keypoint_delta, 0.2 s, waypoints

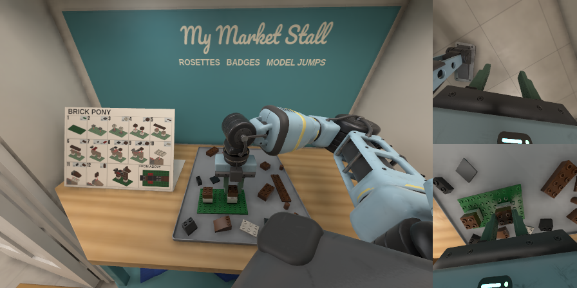R 52 361 320, 0 100 1, 100 0 -2, 30. L -92 1026 -413, 23 95 -22, -71 0 -70, 60. Base. Head -45 31. Camera 1286, 0 52 86, 100 0 0

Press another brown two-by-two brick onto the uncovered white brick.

R500500500530501500470500501 L500500500 B500500500
